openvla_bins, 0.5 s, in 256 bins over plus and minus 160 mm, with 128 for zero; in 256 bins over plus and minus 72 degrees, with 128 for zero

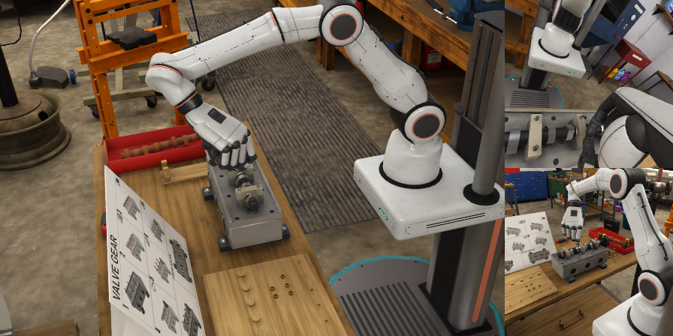R -54 6 1435, 5 82 56, 92 18 -35, 0, tips 24 54 155, 26 78 157, 9 64 89, -15 61 80, -31 59 73. Base. Camera 958, -5 -83 -56

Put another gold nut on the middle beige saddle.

134 115 103 127 107 114 5 128 126 128 127 132 128 128 127 136 128 127 135 128 127 133 128 128 128
